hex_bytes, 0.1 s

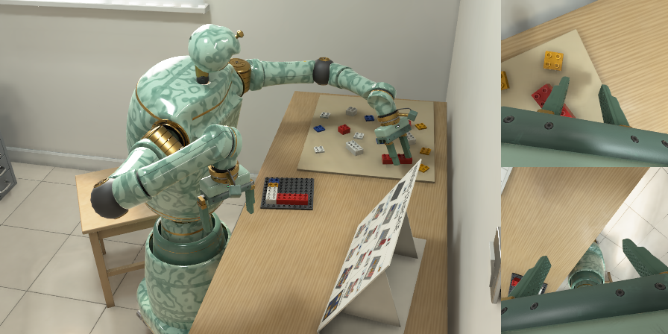R -97 910 1151, 1 100 0, -85 1 -53, 110. L 430 1082 1636, 31 89 -33, -78 4 -63, 46. Base. Camera 1144, -3 56 83, 100 5 0

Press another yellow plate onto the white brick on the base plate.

80080080080080080000087172384C7FC8497BE950800800800
